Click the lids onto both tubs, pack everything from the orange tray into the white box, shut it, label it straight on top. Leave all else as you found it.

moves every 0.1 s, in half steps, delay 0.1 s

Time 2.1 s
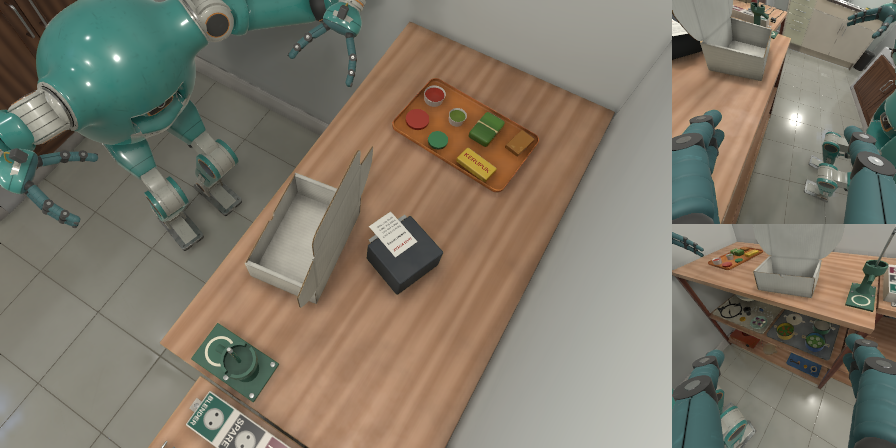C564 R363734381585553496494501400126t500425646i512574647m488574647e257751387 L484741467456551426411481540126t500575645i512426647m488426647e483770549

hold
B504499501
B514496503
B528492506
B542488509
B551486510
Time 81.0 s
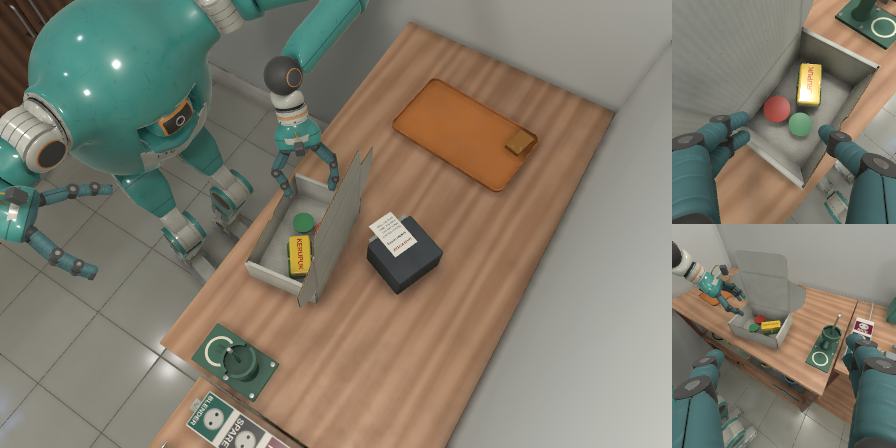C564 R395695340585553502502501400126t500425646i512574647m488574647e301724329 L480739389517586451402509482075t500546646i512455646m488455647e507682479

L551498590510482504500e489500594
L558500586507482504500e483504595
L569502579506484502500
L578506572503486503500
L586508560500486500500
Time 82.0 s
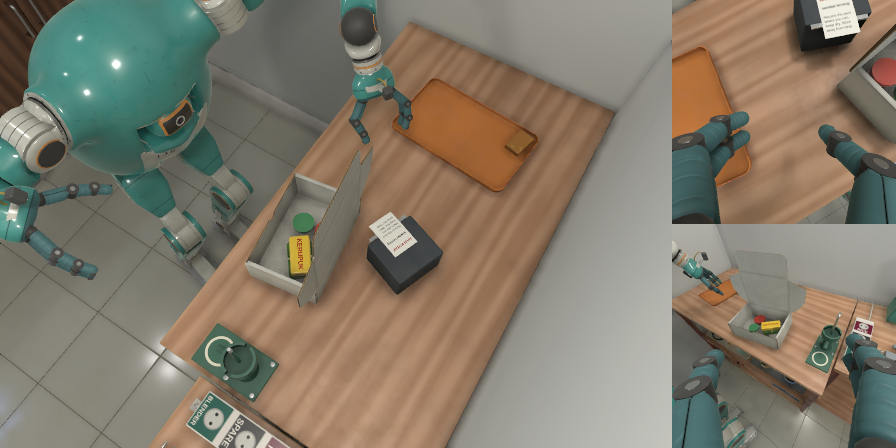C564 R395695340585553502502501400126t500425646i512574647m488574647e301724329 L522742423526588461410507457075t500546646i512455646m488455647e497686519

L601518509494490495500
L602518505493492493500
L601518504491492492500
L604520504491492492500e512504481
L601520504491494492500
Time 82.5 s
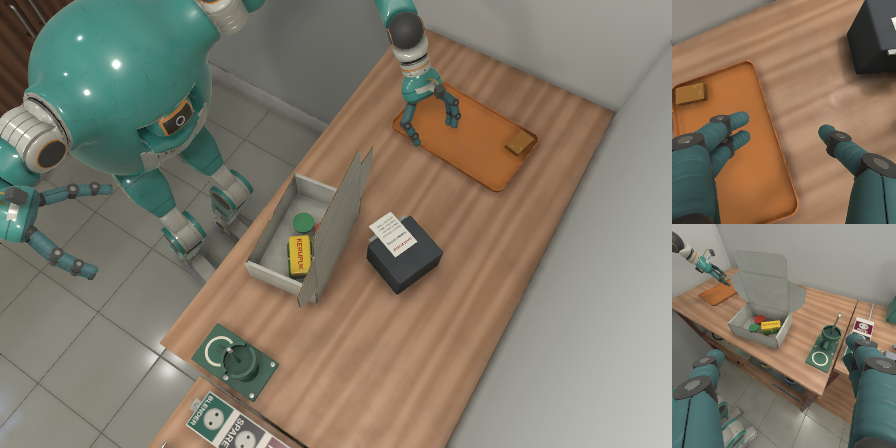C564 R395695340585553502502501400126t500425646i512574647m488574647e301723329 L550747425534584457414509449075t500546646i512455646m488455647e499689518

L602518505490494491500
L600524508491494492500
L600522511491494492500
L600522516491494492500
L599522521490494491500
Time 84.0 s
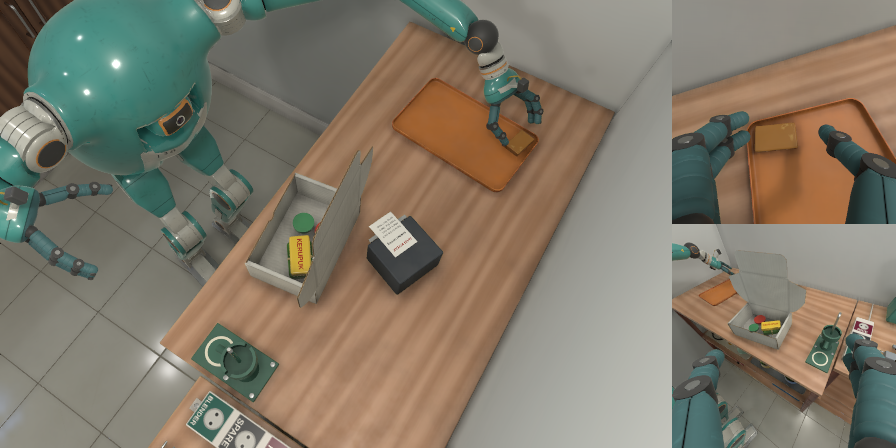C564 R395695340585553502502501400126t500425646i512574647m488574647e301723329 L600757434549570448421511440075t500547646i512455646m488455647e508703501

L521540503
L517540502500498500500
L505532497
L494518492
L488508489
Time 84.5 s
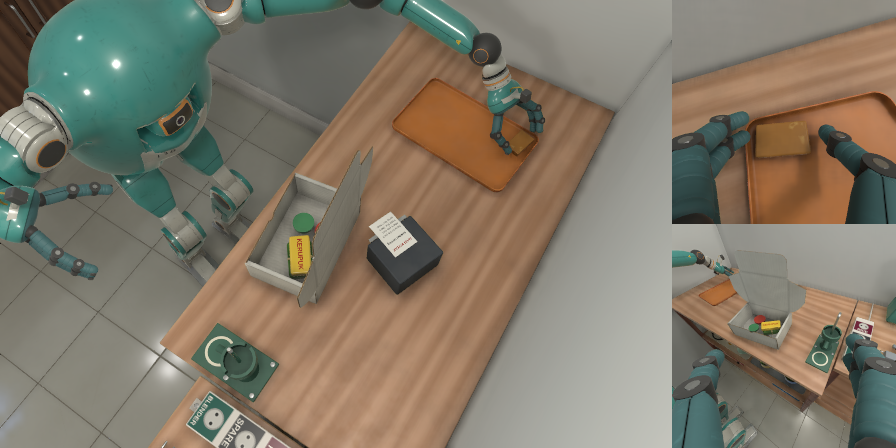C564 R395695340585553502502501400126t500425646i512574647m488574647e301723329 L604766434549571449421510439075t500546646i512455646m488455647e510710496

L485502487e500482503
L485500484e499480501
L488502487e499488501
L497510497e500504500
L503516505e501514499
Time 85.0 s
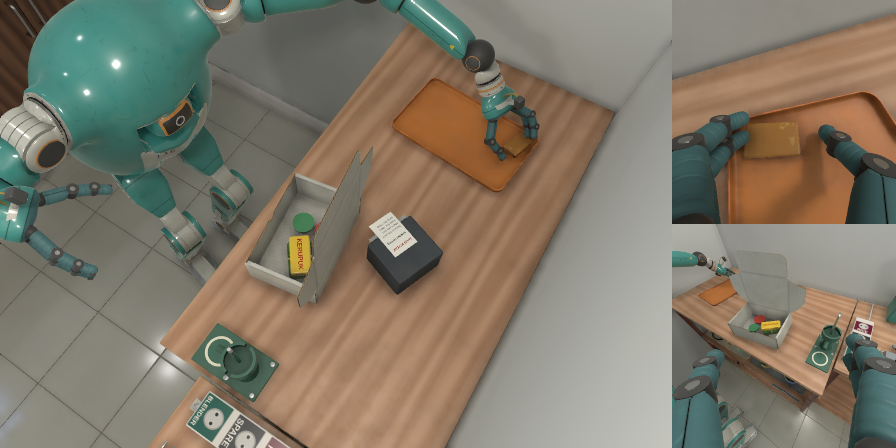C564 R395695340585553502502501400126t500425646i512574647m488574647e301723329 L601768431549570449421511439075t500547646i512455646m488455647e509707496

L503514505
hold
hold
L500508503t500492500i500509500m500509500
Lt500498500i500502500m500502500
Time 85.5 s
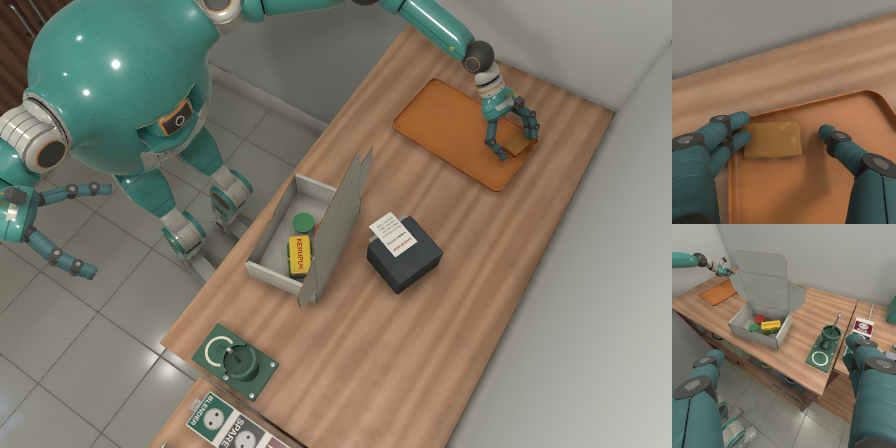C564 R395695340585553502502501400126t500425646i512574647m488574647e301724329 L601768431550570449422512439074t500546646i512455646m488456646e509708496

L499508501t500495500i500504500m500504500
Lt500496500i500502500m500505500
hold
hold
hold
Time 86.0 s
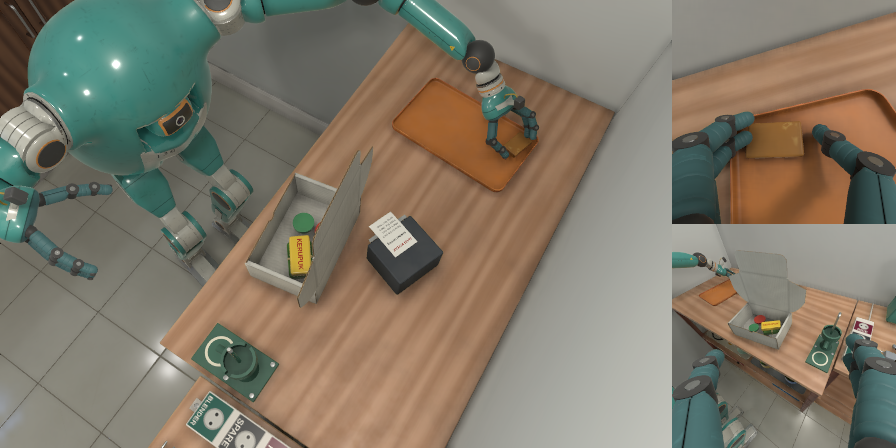C564 R395695340585553502502501400126t500425646i512574647m488574647e301724329 L601768432550570449422512439063t500539646i512461646m488458646e509708496

hold
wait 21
L499488499
L496466499
L489432498500498503500t500494499i500506500m500508500
L473416495504496504500i500507500m500507500
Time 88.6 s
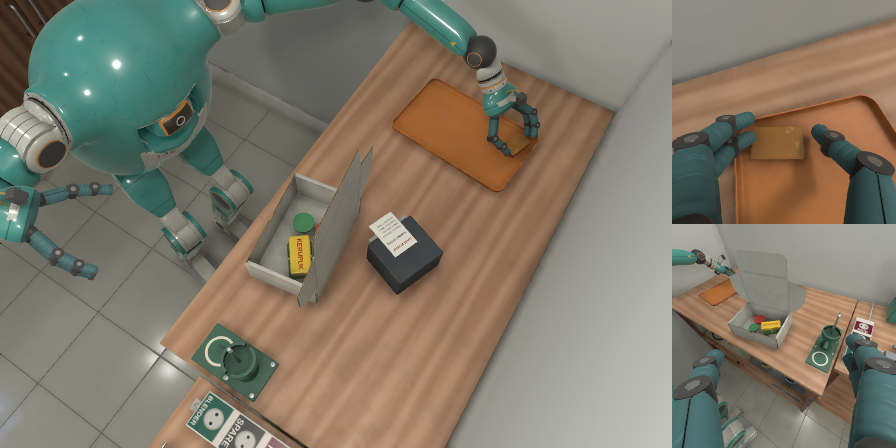C564 R395695340585553502502501400126t500425646i512574647m488574647e301724329 L601763431549571449421511439060t500539646i512461646m488462646e509706497

L441432488507494507500t500497500i500503500m500503500
L413464484509492511500t500498500i500501500m500501500
L400476486511490512500t500501500i500501500
L396478491509490511500t500501500i500501500
L395478492509490511500
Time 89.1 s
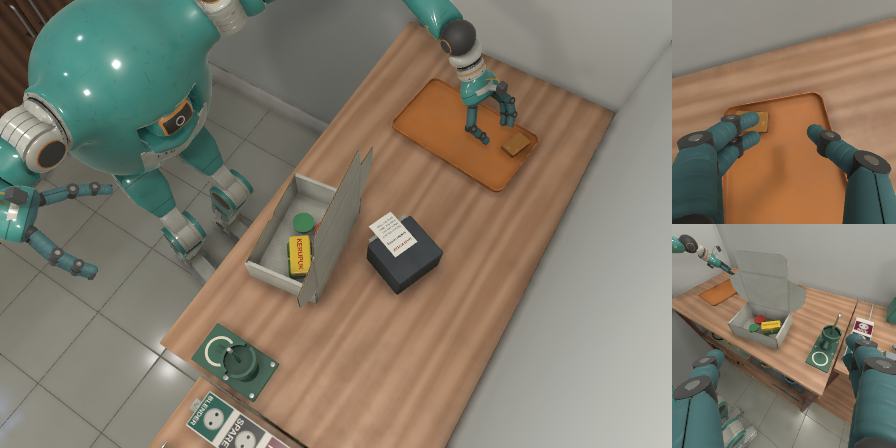C564 R395695340585553502502501400126t500425646i512574647m488574647e301723329 L581750429547578458425510435051t500534645i512466646m488467646e505692506

L396478494509492511500
L398476495508492509500
L395476495505494510500
L395478495503494508500
L395478492505494507500
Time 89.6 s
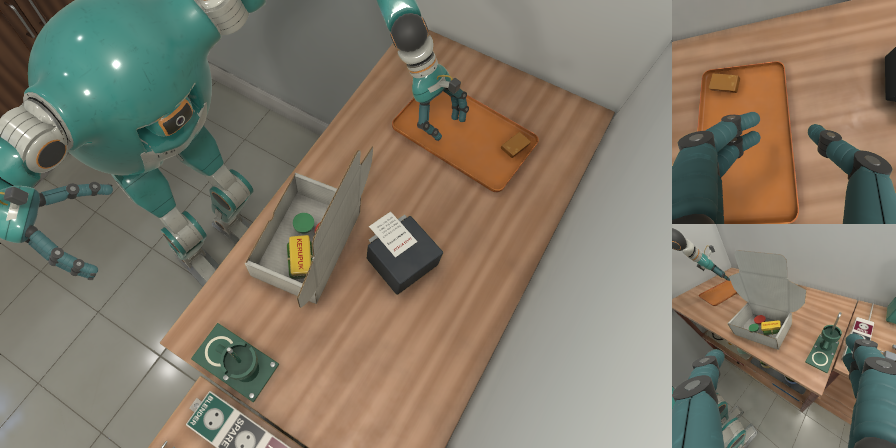C564 R395695340585553502502501400126t500425646i512574647m488574647e301723329 L552744428543584467429509430051t500535645i512466647m488467646e500687515

L395482490505496507500
L397482484503496505500e498484493
L397484478502496504500
L398484471
L400488462500498503500
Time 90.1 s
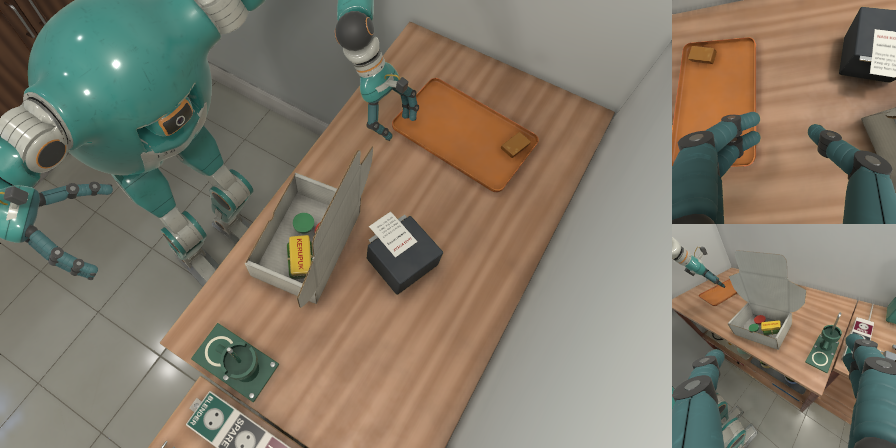C564 R395695340585553502502501400126t500425646i512574647m488574647e301723329 L524739424541586471432508427051t500535645i512466647m488467646e499684515

L404490455499498501500
L407496445499498499500e521476419
L414498437e518474401
L420502427497500497500e514478387
L427506419496502496500e508484382
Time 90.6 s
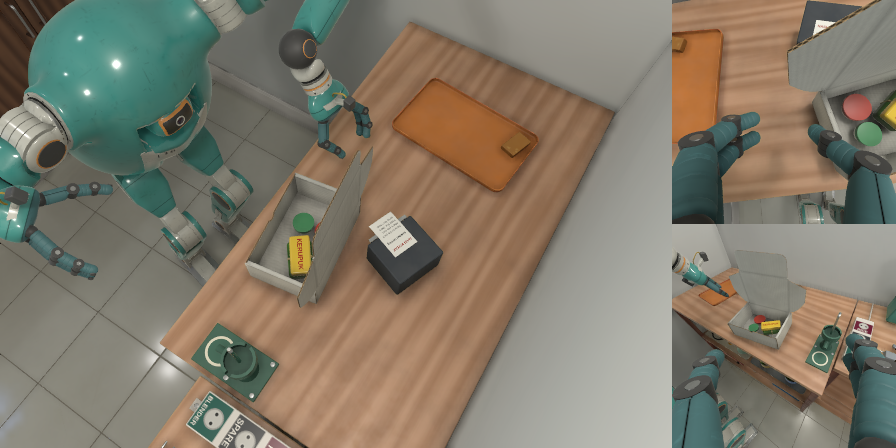C564 R395695340585553502502501400126t500425646i512574647m488574647e301723329 L499737410543586471433509426051t500535645i512466647m488467646e504678497

L435508416495502493500e499488377
L442512411494502492500e490494376
L447512405492502491500
L453516405492504491500
L460516403491506489500
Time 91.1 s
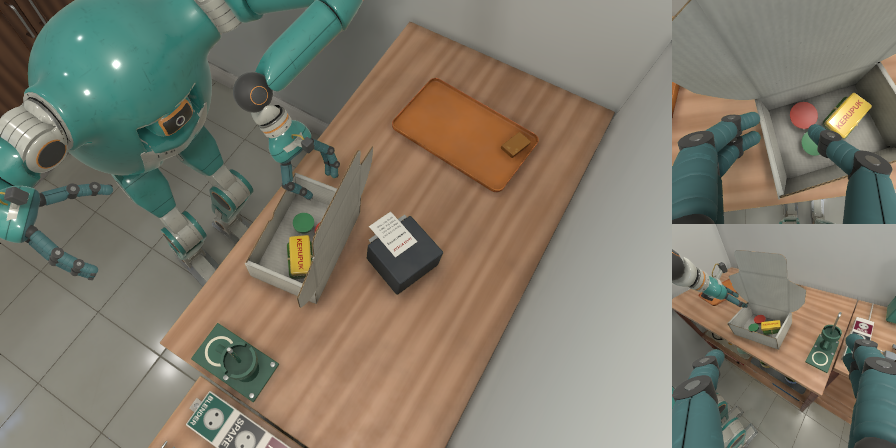C564 R395695340585553502502501400126t500425646i512574647m488574647e301723329 L483740386549581467433510426051t500535645i512466647m488467646e502676463

L464520402489506488500e464514402
L469518408489506488500
L474516418491506489500
L484512440492504491500
L491508462495502493500
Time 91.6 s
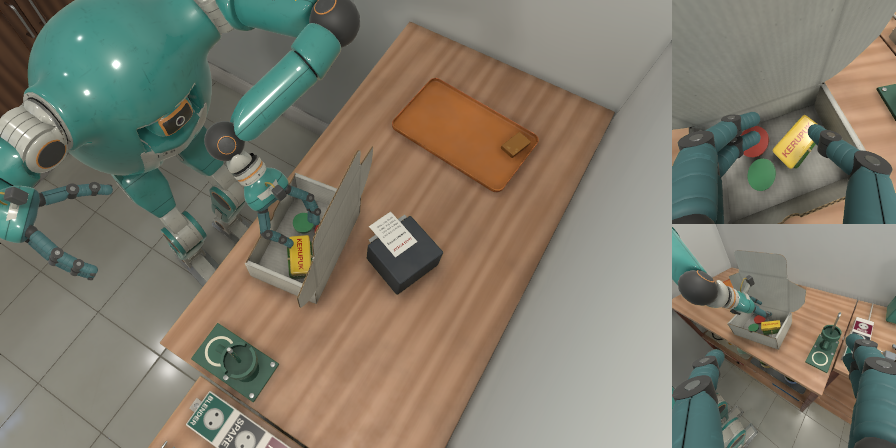C564 R395695340585553502502501400126t500425646i512574647m488574647e301723329 L475744361555572458431512429051t500535645i512466647m488467646e493680438

L496504483
hold
hold
L503496518502502504500t500505500i500495500m500495500
L504490541506504508500t500512500i500488500m500488500
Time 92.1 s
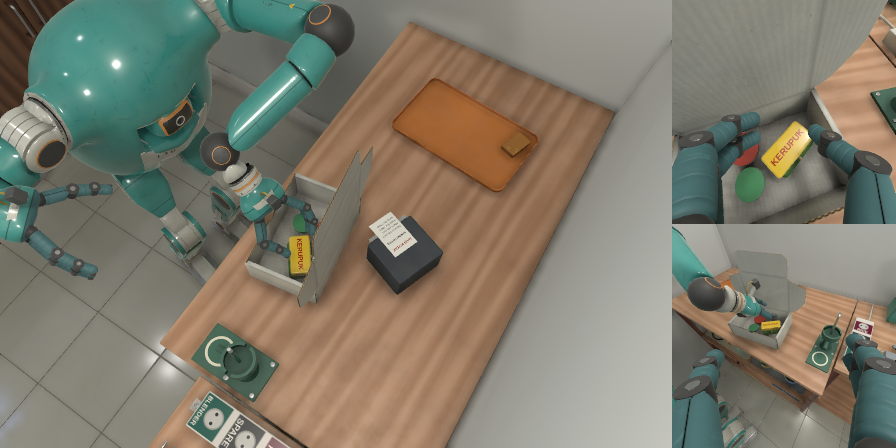C564 R395695340585553502502501400126t500425646i512574647m488574647e301723329 L474745358556571457430512429051t500535645i512466647m488466646e490682434

L510482570509504514500
L517478590512506516500e539476588
L525480599515506516500e539474604
L529482600514506515500
L537484597511506512500
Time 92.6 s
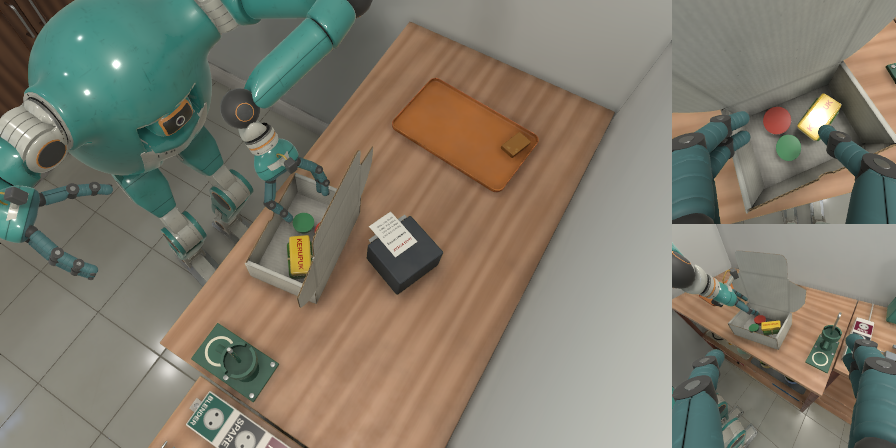C564 R395695340585553502502501400126t500425646i512574647m488574647e301724329 L478740380544581462426510434074t500546645i512455647m488455646e499677453

L547488595509506511500
L557492590509504508500
L566496585507504507500e502508627
L574500576504504504500e493514622
L581504569504504501500e487516614
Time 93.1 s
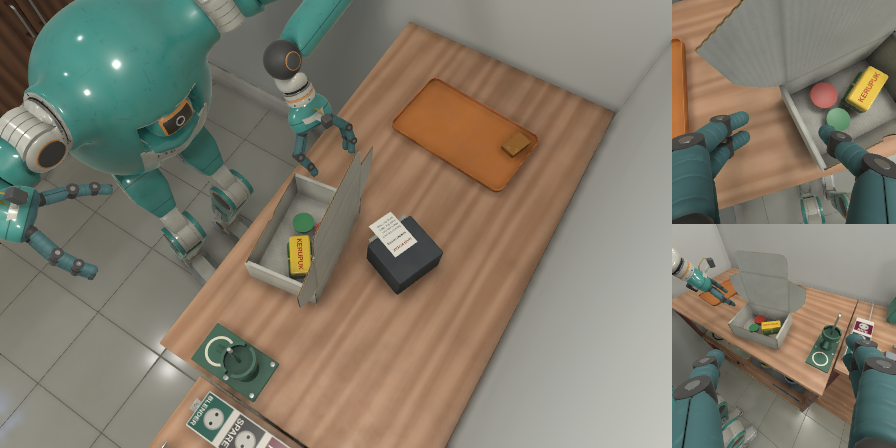C564 R395695340585553502502501400126t500425646i512574647m488574647e301724329 L492738404535587465421507439075t500546645i512455647m488455646e505678487

L586508563503504500500
L591510557501504501500
L595512549500504500500
L598514544500504497500
L596516539498502496500
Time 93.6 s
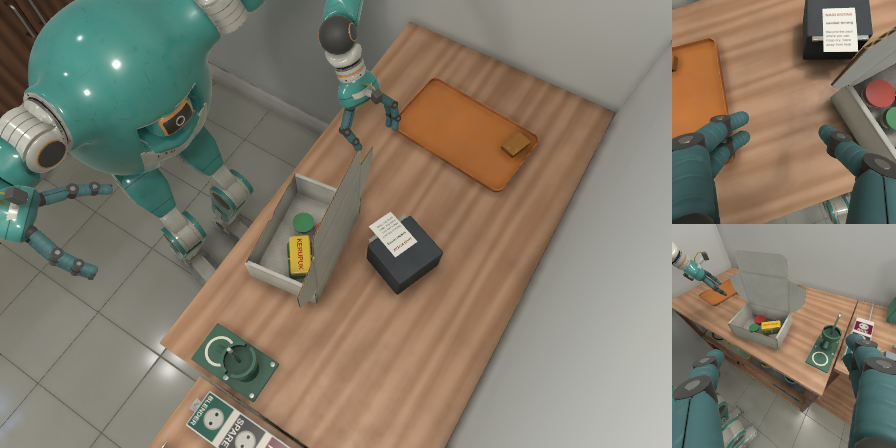C564 R395695340585553502502501400126t500425646i512574647m488574647e301724329 L516741420533587464419507442075t500546645i512455647m488455646e500683513

L599516536497502495500
L600518532494504495500
L601520528494504495500
L601520525495502493500
L601520522494502492500
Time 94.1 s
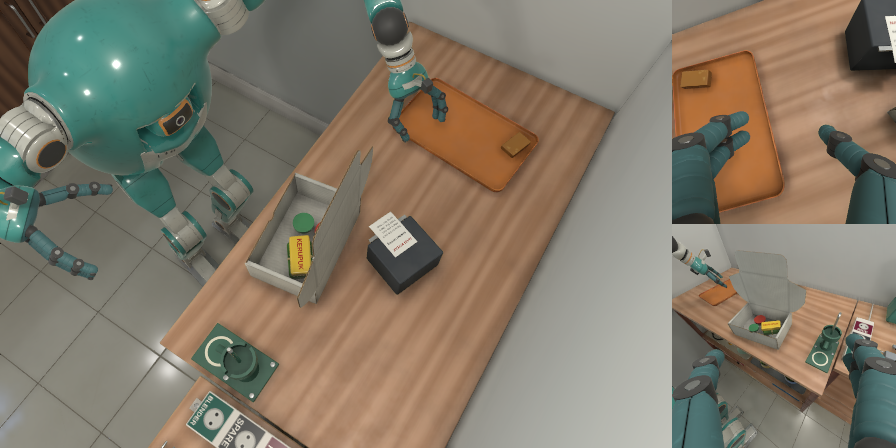C564 R395695340585553502502501400126t500425646i512574647m488574647e301724329 L543745428536584460418508444075t500546645i512455647m488455646e497687521

L601522522491502492500
L602522521491502492500e512504481
L600522516493502493500
L602520515491502492500
L602524515491502492500
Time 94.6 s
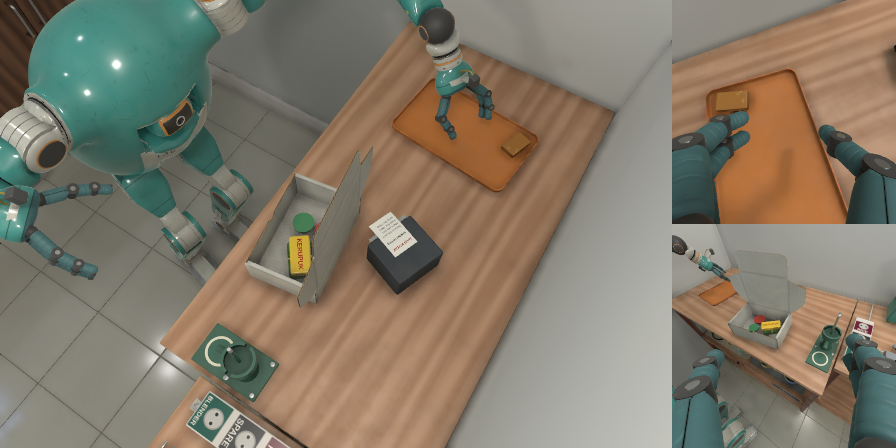C564 R395695340585553502502501400126t500425646i512574647m488574647e301724329 L571751433540579453417509445075t500546645i512455647m488455646e500689517

L601524512492500491500
L594524511492500491500
L584520510493502493500
L560514508494500495500
L539510505
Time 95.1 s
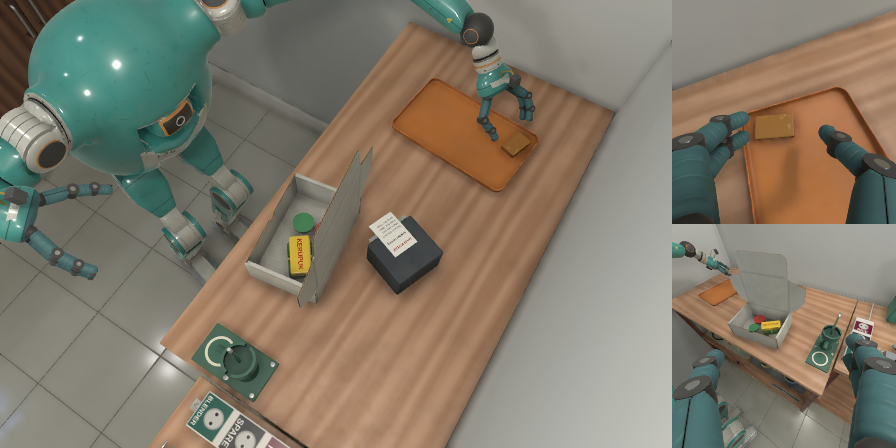C564 R395695340585553502502501400126t500425646i512574647m488574647e301724329 L596756436544572446417510445075t500546645i512455647m488455646e507698505

L519502503498500496500
hold
L500500500
hold
L501502499
L505510494
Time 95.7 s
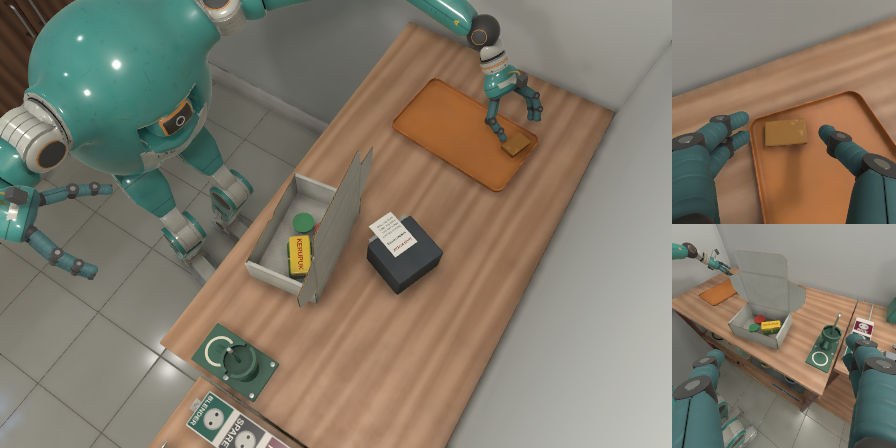C564 R395695340585553502502501400126t500425646i512574647m488574647e301724329 L600757437545570446417511445075t500546645i512455647m488455646e508702502

L508520488
L510532485
L510540485
L506538490
L501532496
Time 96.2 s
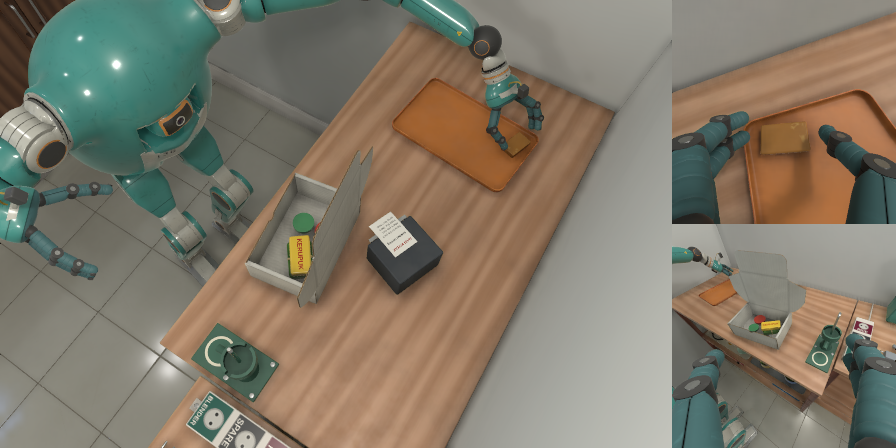C564 R395695340585553502502501400126t500425646i512574647m488574647e301724329 L602764434545571446417511445075t500546645i512455647m488455646e509706497

L497524497
L497518497
hold
L499504499
hold
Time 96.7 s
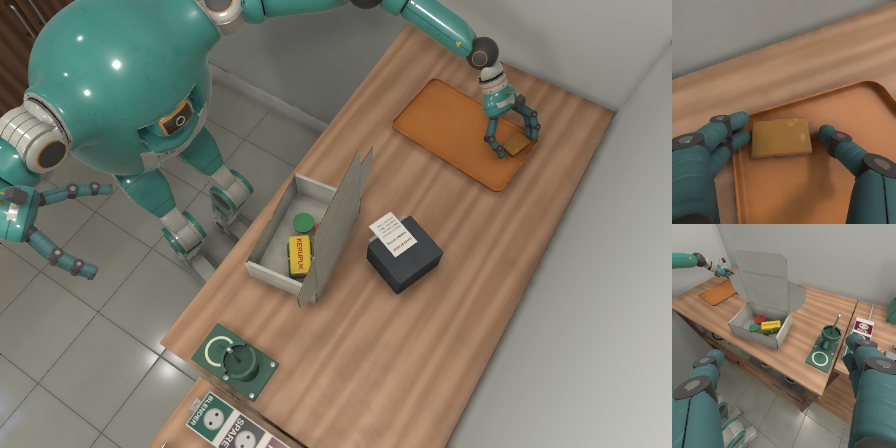C564 R395695340585553502502501400126t500425646i512574647m488574647e301724329 L602769433546570446417511445075t500546645i512455647m488455646e510710495

hold
Lt500495500i500504500m500505500
Lt500488500i500512500m500512500
Lt500496500i500503500m500503500
Lt500498500i500502500m500502500
Li500501500
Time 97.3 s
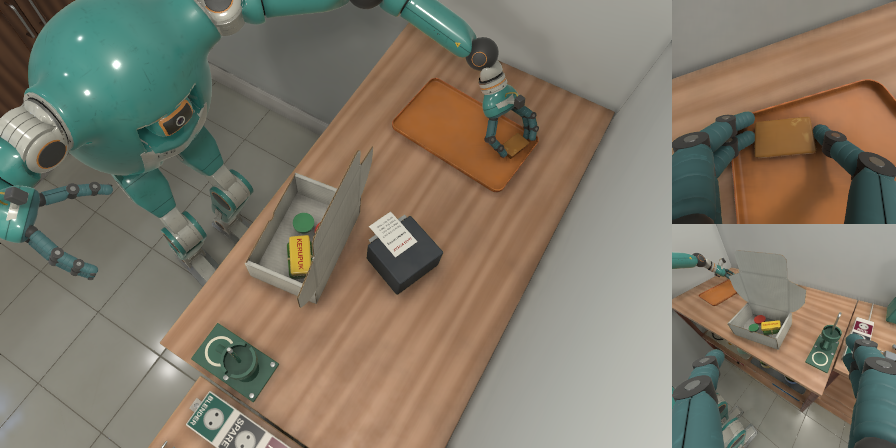C564 R395695340585553502502501400126t500425646i512574647m488574647e301724329 L602770433546570446417511445061t500540645i512462647m488461646e510710495

Lt500496500i500504500m500504500
Lt500492500i500507500m500507500
hold
Lt500493499i500505499m500507499
Lt500493499i500504499m500509499
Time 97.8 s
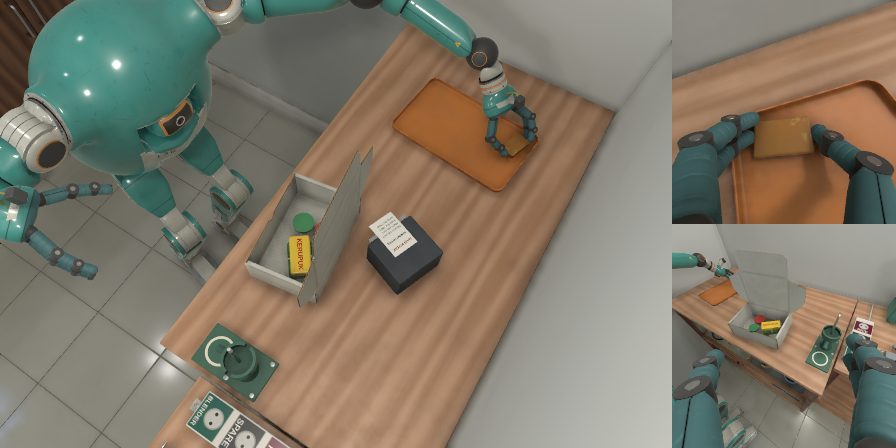C564 R395695340585553502502501400126t500425646i512574647m488574647e301724329 L602770433546570446417511445057t500537646i512466647m488461647e510710495

hold
Lm500510499
hold
L500496500
L500480500
L499460499
L488432495501500501500
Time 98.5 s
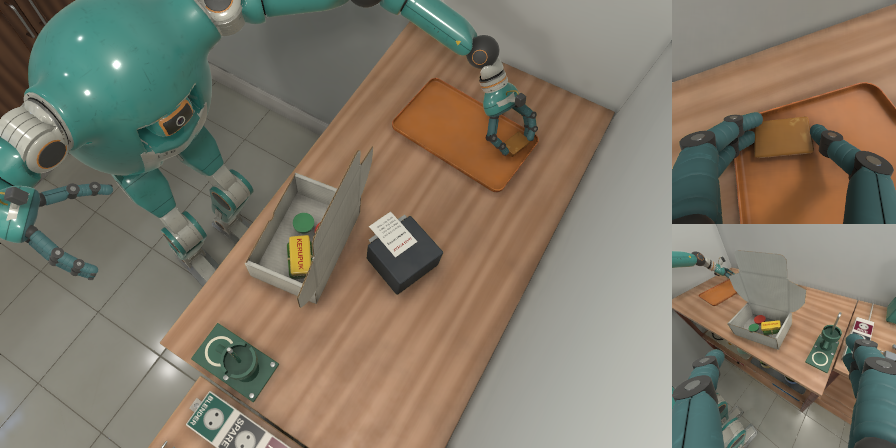C564 R395695340585553502502501400126t500425646i512574647m488574647e301724329 L602767433546571446417511445054t500537645i512469646m488461647e510709496

L473416492504498504500
L441434482507494507500
L413462474510492509500e480432535
L399478472510492509500e478440534
L398480477509492511500
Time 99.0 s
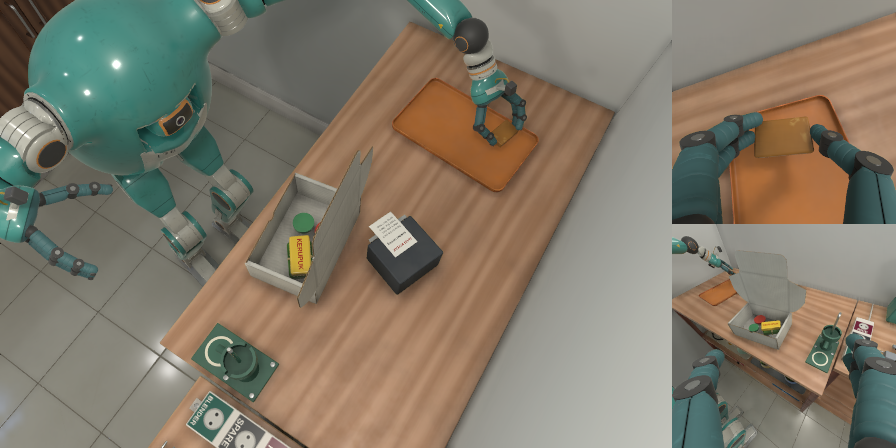C564 R395695340585553502502501400126t500425646i512574647m488574647e301723329 L587752429544576452419510442054t500537645i512469646m488461647e506694503

L395482482509492511500
L394480487509492511500
L396480491508492509500
L397480492506492508500
L396480494506492508500
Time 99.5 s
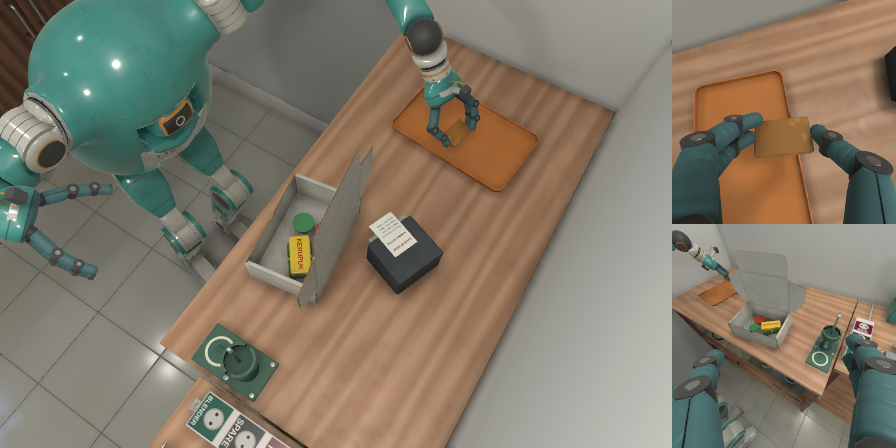C564 R395695340585553502502501400126t500425646i512574647m488574647e301724329 L558747425541583462423509437054t500537645i512469646m488461647e501685511

L395480495506492508500
L392482495505494507500
L396482494505494507500
L395484490503494505500
L395488482502496504500e502482483
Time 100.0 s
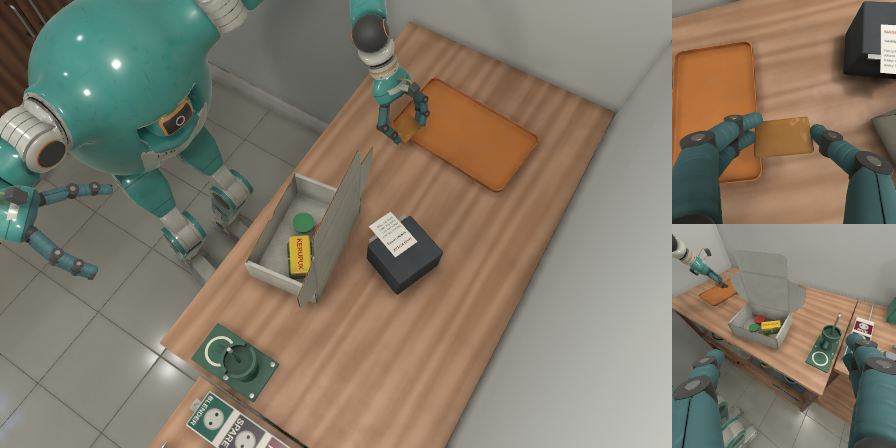C564 R395695340585553502502501400126t500425646i512574647m488574647e301724329 L530742424538587469427508432054t500537645i512469646m488461647e499683516

L396490472503496503500
L400492462501496501500
L408498448499496501500
L412500436e517470403
L422504425497498497500e511468387
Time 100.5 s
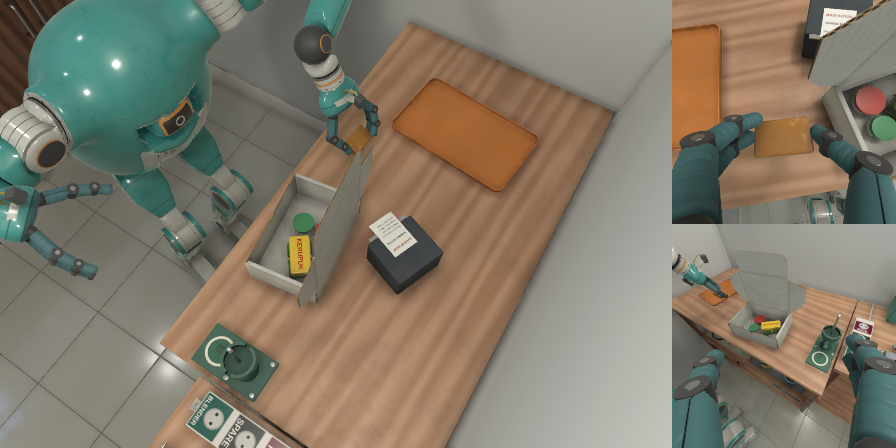C564 R395695340585553502502501400126t500425646i512574647m488574647e301723329 L503740414539587471429508430054t500537645i512469646m488461647e502678504

L431506418496498496500e505474379
L438508413496498496500e498484375
L445508408494500495500e488490375
L450512405492502491500e481496379
L454512404491502489500e473502383
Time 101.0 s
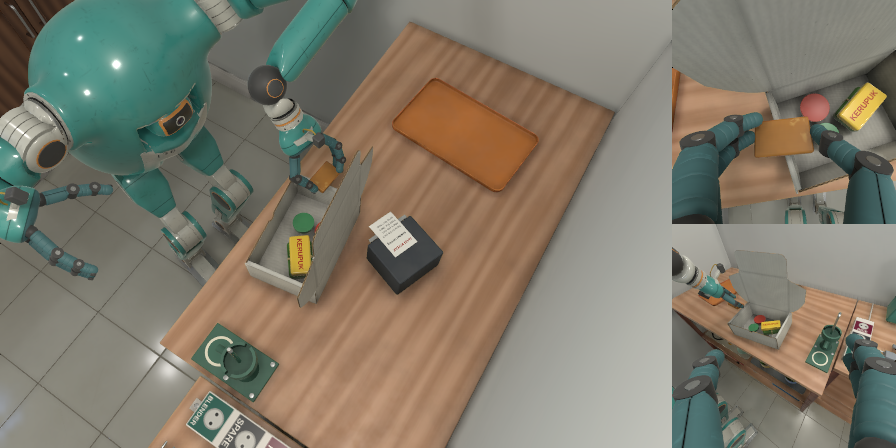C564 R395695340585553502502501400126t500425646i512574647m488574647e301723329 L486742391543584468431509428054t500537645i512469646m488461647e502672471

L460514403489502488500e466508390
L463514403488502487500
L466514409486502485500
L469512417488504487500
L478508440491504489500
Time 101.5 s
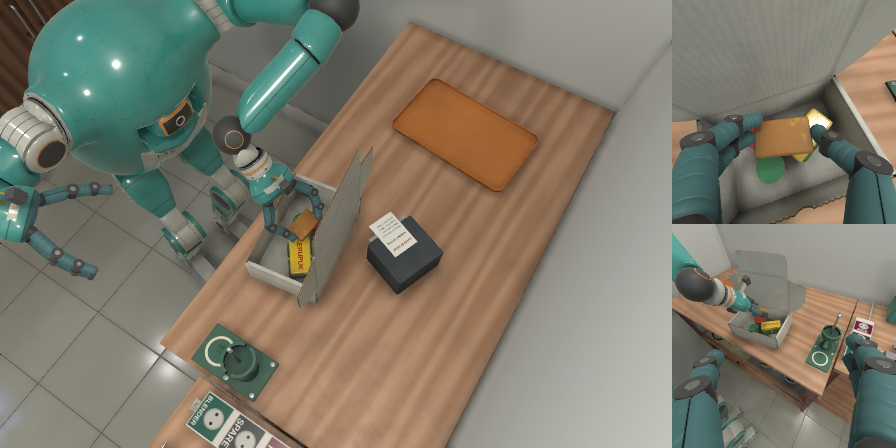C564 R395695340585553502502501400126t500425646i512574647m488574647e301723329 L476745365553574460431510428054t500537645i512469646m488461647e493674442

L488504465494502492500
L496502483
hold
hold
hold
L501514501500502500500
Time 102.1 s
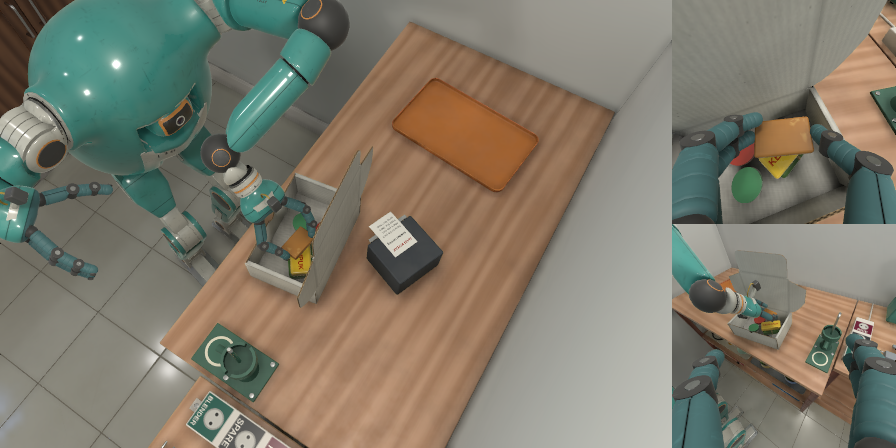C564 R395695340585553502502501400126t500425646i512574647m488574647e301723329 L474746358556570456431511429054t500537645i512469646m488461647e488677433

L501528501
L500540500500502500500e499520489
L499542499e498518487
L500536500
L500524500
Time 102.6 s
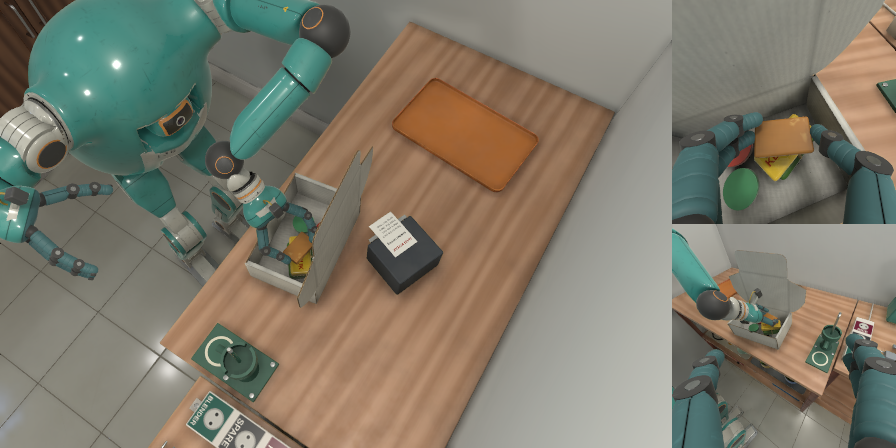C564 R395695340585553502502501400126t500425646i512574647m488574647e301724329 L474754358556570456430511430054t500537645i512469646m488461647e488681431

L500520500
L500516500
hold
hold
hold
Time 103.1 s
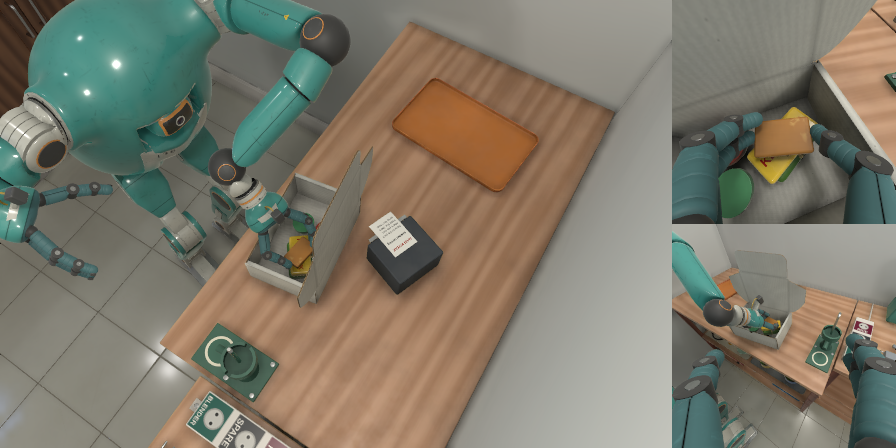C564 R395695340585553502502501400126t500425646i512574647m488574647e301723329 L474759357556570456430511430054t500537645i512469646m488461647e488684430

Lt500497500m500505500
Lt500501500m500501500
Lt500502500i500498500m500498500
Lt500503500i500497500m500497500
Lt500503500i500495500m500496500
Lt500505500i500490500m500495500
Lt500504500i500491501m500498500
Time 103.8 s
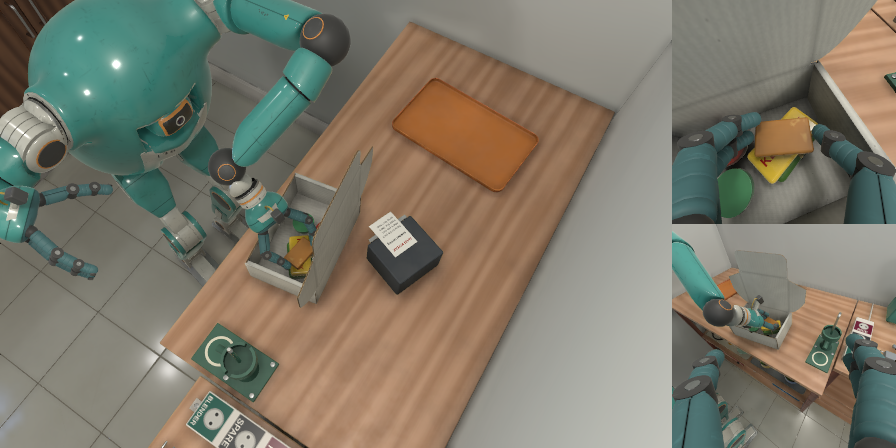C564 R395695340585553502502501400126t500425646i512574647m488574647e301724329 L474759358556570456430511430060t500540645i512467646m488459647e488684430

Lm500501500
hold
Lm500501500
Li500499500
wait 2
L500488500
L500470500
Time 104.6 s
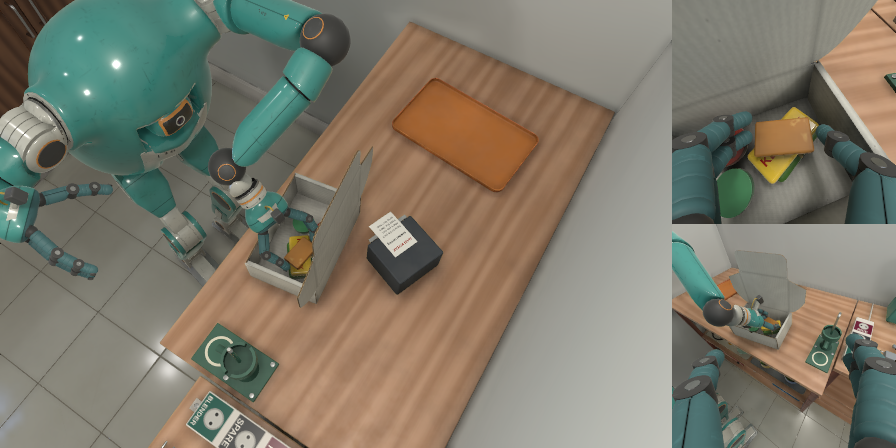C564 R395695340585553502502501400126t500425646i512574647m488574647e301724329 L474759358556570456430511430069t500544645i512458647m488458647e488684430

L500446500
L499428501
L495428509
L490440515e494456522
L490462518e494466516
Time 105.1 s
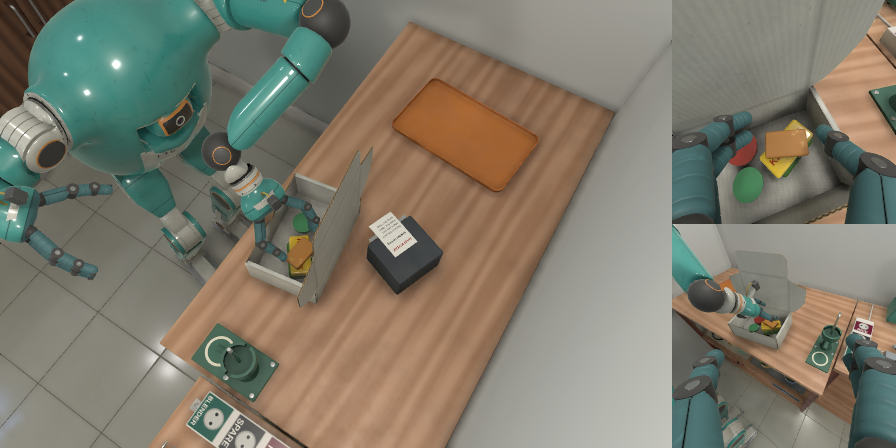C564 R395695340585553502502501400126t500425646i512574647m488574647e301723329 L473744358555570455430511430069t500544645i512458647m488458647e488676434

L491478513e498484509
L495492509
hold
hold
hold
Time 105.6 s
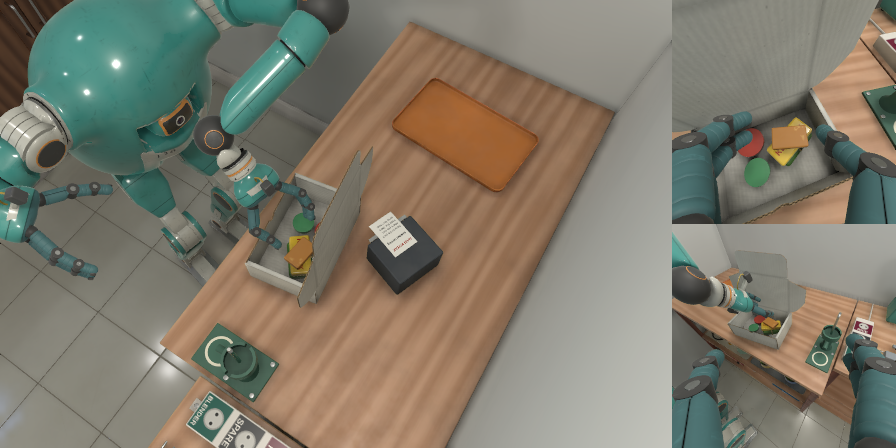C564 R395695340585553502502501400126t500425646i512574647m488574647e301723329 L471739362555570456430511430069t500544645i512458647m488458647e488671437

B499498502
B496494507
B492488515
B489481523
B486475530
B483470535
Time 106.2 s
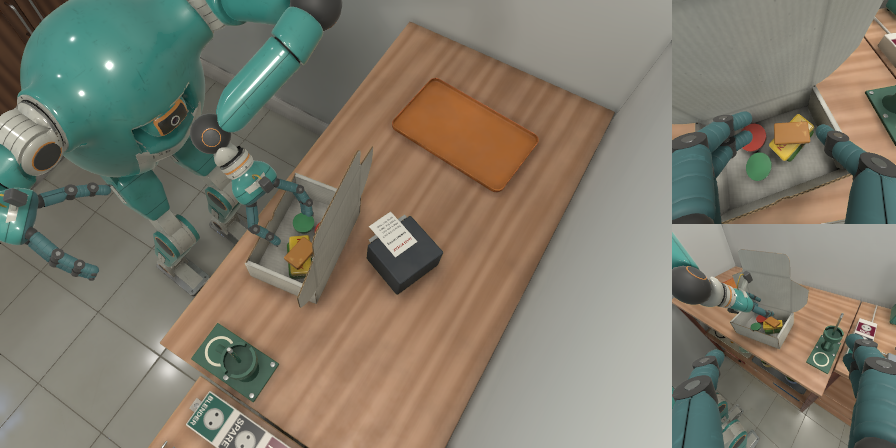C564 R395695339585553505506501400126t500425646i512574647m488574647e301723325 L470739364557570458433511427069t500544645i512458647m488458647e483671440

B480467539
B479465542
B480465543
B480465542
B481467539
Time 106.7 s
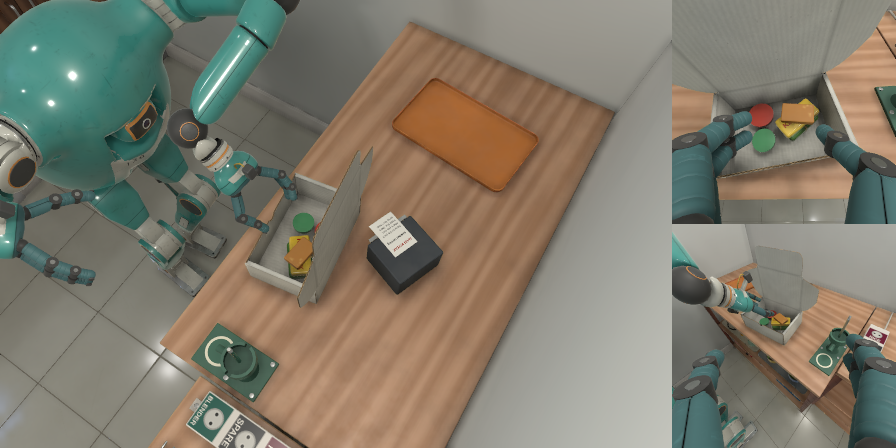C564 R391695337583553518521501402126t500425646i512574647m488574647e301723308 L462738372563570467444511418069t500544645i512458647m488458647e464671449

B483471535
L500500500 B486476530
B489481524
B492486517
B496493508
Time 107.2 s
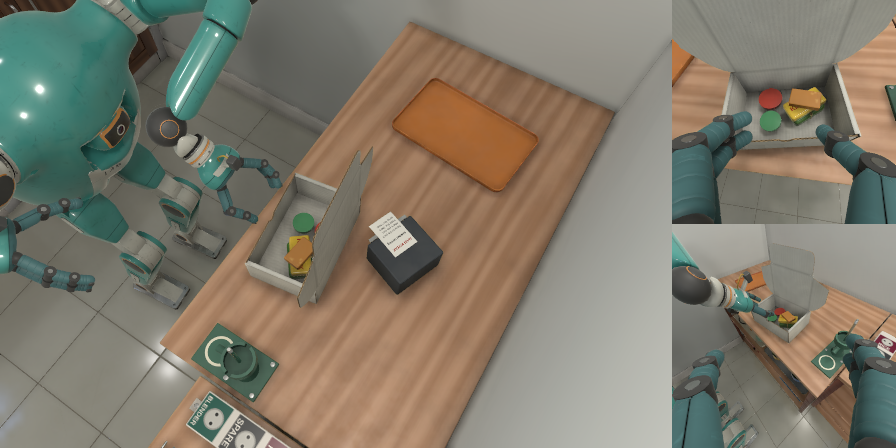C564 R389695334580553528533501405126t500425646i512574647m488574647e304723295 L455739378566570475455511412069t500544645i512458647m488458647e448671455

hold
hold
hold
hold
hold
